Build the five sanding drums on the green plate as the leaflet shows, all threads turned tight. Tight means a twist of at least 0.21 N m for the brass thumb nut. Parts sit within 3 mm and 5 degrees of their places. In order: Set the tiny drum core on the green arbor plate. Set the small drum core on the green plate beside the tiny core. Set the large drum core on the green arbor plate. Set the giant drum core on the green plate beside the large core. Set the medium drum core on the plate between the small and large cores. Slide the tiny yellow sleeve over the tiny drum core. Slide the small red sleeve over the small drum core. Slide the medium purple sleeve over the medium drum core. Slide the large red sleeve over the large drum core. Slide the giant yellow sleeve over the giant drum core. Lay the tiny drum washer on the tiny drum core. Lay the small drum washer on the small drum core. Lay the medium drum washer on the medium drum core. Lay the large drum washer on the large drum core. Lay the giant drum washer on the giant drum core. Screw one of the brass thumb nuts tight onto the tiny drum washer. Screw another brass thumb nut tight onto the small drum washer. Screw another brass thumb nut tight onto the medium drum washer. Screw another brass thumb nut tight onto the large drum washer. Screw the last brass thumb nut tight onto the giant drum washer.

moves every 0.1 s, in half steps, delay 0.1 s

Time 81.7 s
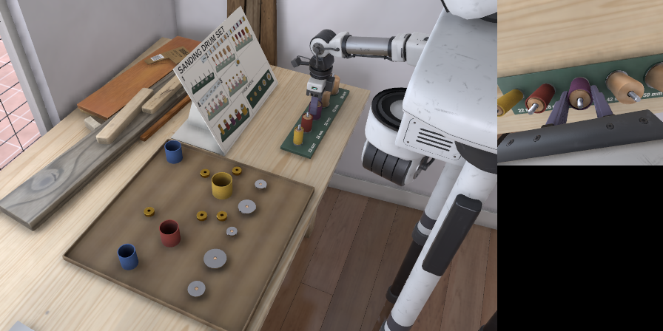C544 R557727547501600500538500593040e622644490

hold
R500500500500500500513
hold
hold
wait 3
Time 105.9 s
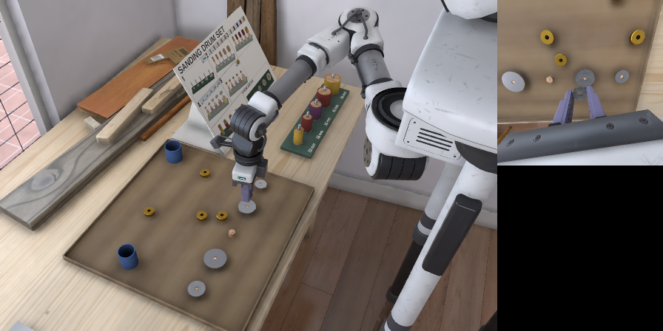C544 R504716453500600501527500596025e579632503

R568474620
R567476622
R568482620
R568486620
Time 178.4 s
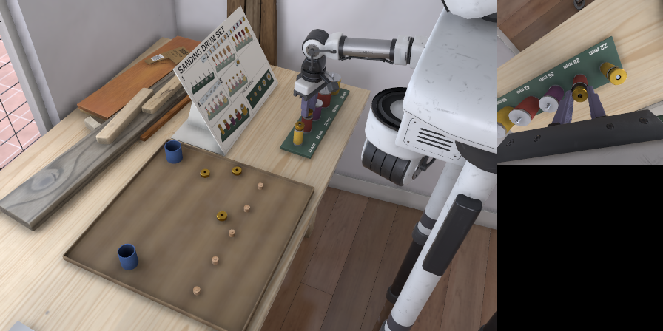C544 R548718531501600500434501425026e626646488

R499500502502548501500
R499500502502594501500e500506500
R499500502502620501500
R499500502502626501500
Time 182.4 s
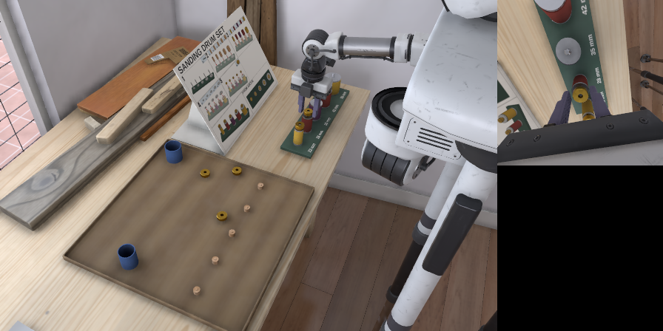C544 R548718531501600500592499461035e625643488

R500500500500372500500
R500500500500374500500
R500500500500374500500e499512502
R500500500500374500500
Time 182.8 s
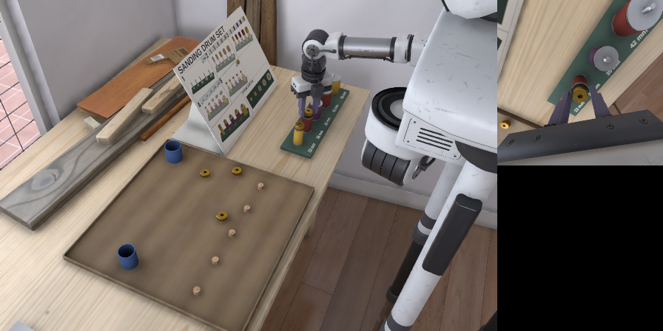C544 R548718531501600500583499556035e625644488

R500502500500374500500
R500500500500374500500
R500500500500372500500
R500500500500372500500
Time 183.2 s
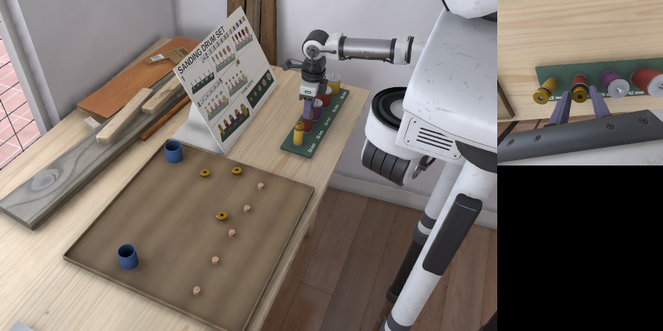C544 R548718531501600500509499600035e625645488

R500500500500374500500
R500500500500374500500
R500500500500374500500e500508500
R500500500500372500500
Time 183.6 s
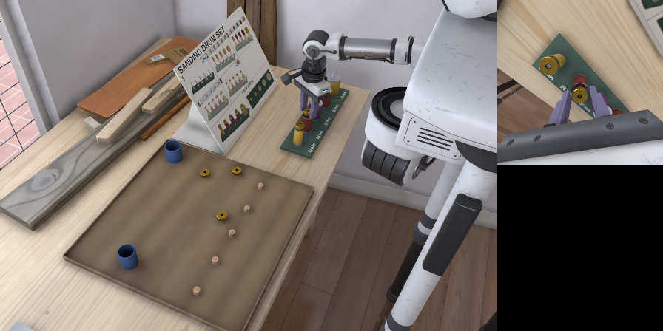C544 R548718531500600501429500570035e626645487

R500500500500372500500
R500498500501374498500
R500500500501374498500
R500500500498374499500
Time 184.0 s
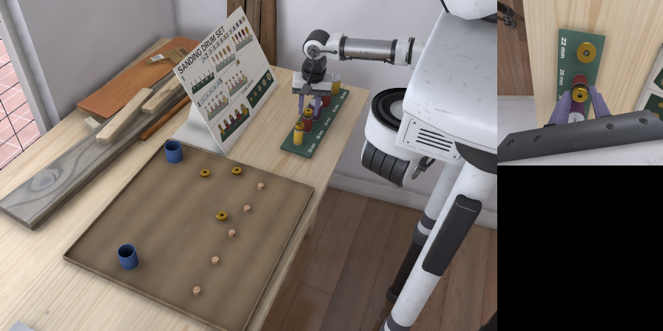C544 R548718531500600501401500489035e626646487

R500500500498374499500
R500500500500382500482
R500500500500422500500
R500500500500468500500
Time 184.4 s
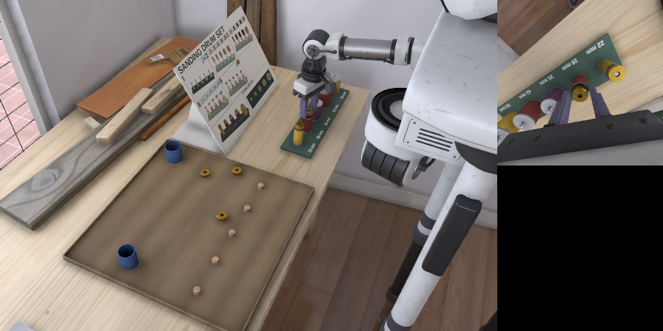C544 R548718531500600500436500423035e626646487

hold
hold
R500500500500500500500
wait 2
R500500500500550500500e500504500
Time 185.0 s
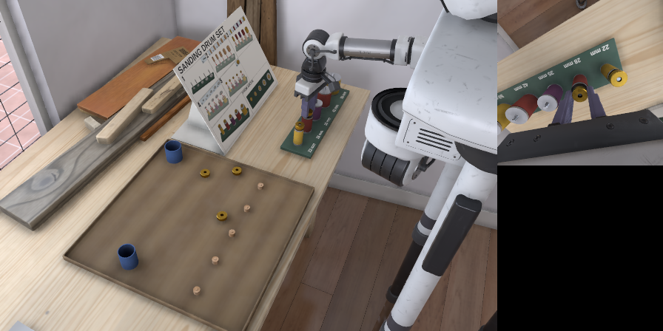C544 R548718531500600500438500422026e626646487

R500500500500598500500
R500500500500624500500
R500500500500626500500e500498500
R500500500500626500500
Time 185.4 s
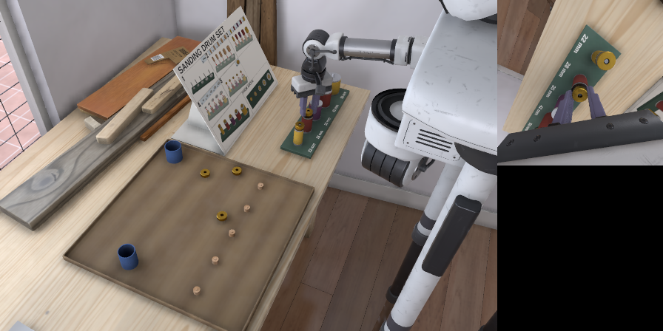C544 R548718531501600500401501486026e626646487

R500500500500626500500
R500500500500626500500e500498500
R500500500500628500500
R497500500502628501500
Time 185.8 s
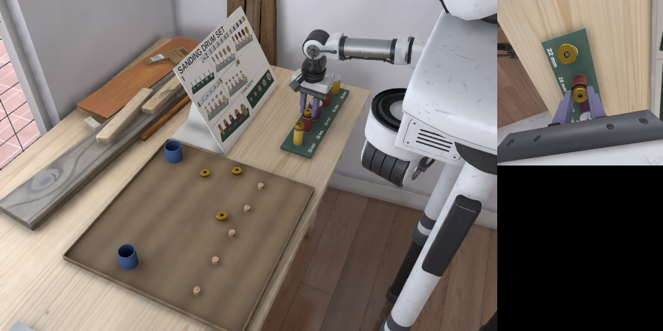C544 R548718531501600500419500559026e626645487

R497500500502626501500e500498500
R497500500500626500500
R499500502500626500500
R499500502502628501500e500500500
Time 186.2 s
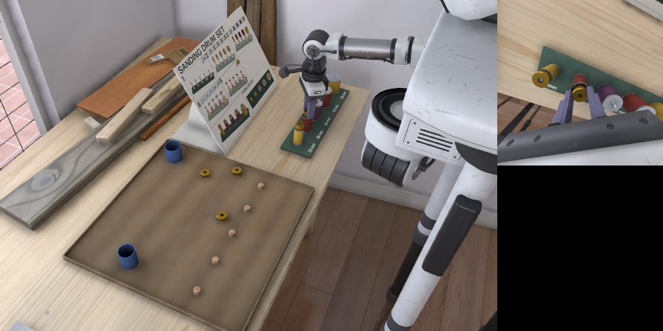C544 R548718531501600500506500600026e625644487

R499500502503628500500
R499500502503626500500
R498500503503626500500
R498500503503628500500
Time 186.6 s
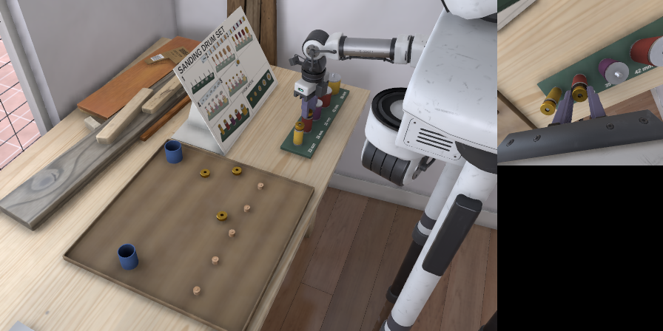C544 R548718531501600500581499559026e625644488

R498500503503628500500e499504502
R499500502501626498500
R499500502501626498500
R500500503501626498500
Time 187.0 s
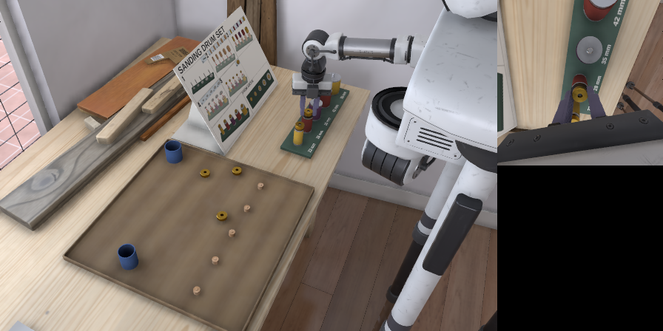C544 R548718531501600500599499485026e625644488

R500502503501628498500
R500502503500628500500
R500502503500628500500
R500500503501626498500
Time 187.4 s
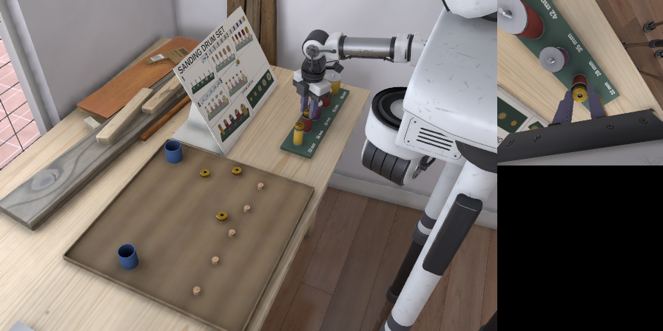C544 R548719531501600500541499409026e625642488

R500500503501618498510
R502500501500578500509
hold
R500500500500506500500
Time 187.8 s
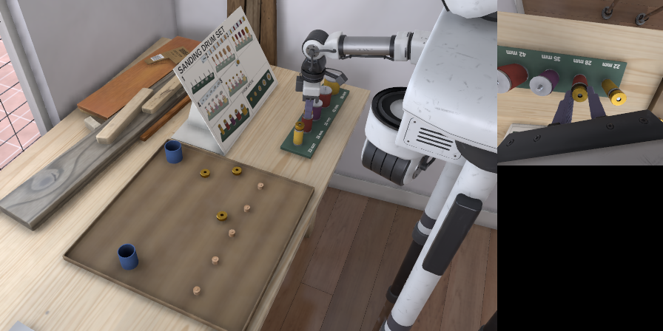C544 R548719531501600500486500401026e625641488

hold
hold
R500500500500492500500e504508498
R500500500500450500500
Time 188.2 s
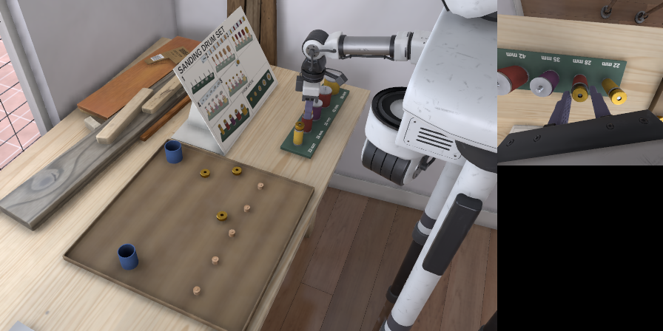C544 R548719531501600500486500401035e625641488

R500500500500404500500
R500500500500380500500
R500500500500374500500
R502500501500374500500
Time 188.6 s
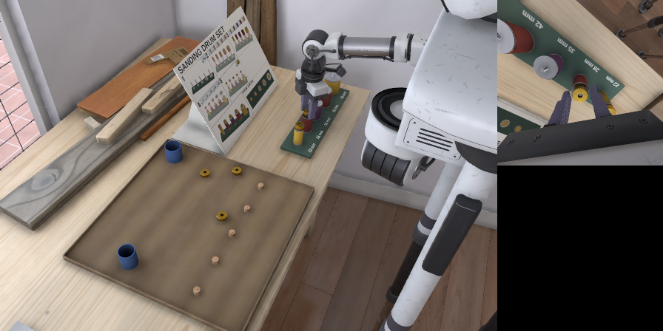C544 R548719531501600500548499412035e625642488

R502500501500374500500
R500500500500374500500
R500500500500372500500e499510502
R500500500500372500500
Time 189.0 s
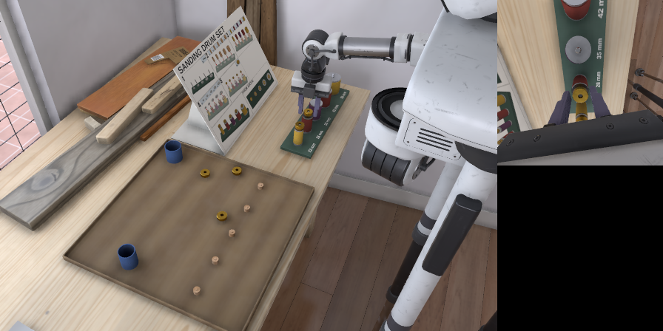C544 R548718531501600500598499482035e625643488

R500502500500374500500
R500500500500374500500
R500500500500374500500
R500500500500374500500
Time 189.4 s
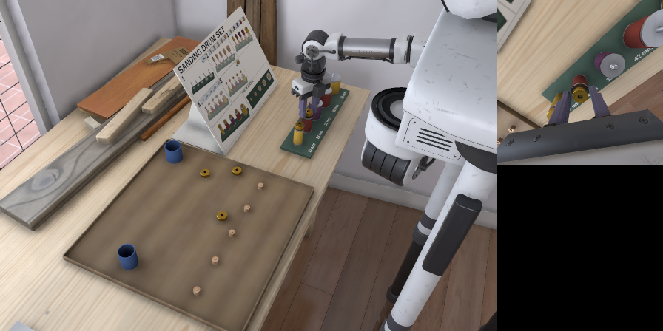C544 R548719531501600500568499573035e625644488

R500500500500374500500
R500500500500372500500e504510498
R500500500500372500500
R500500500500374500500
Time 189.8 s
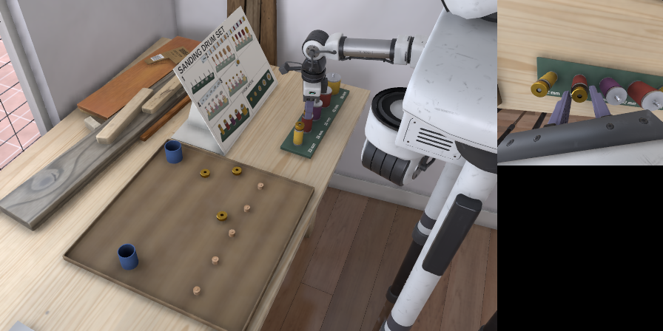C544 R548719531501600501486499599035e626645487

R500500500500374500500
R500500500498374499500
R500500500498374499500
R499500502500374500500
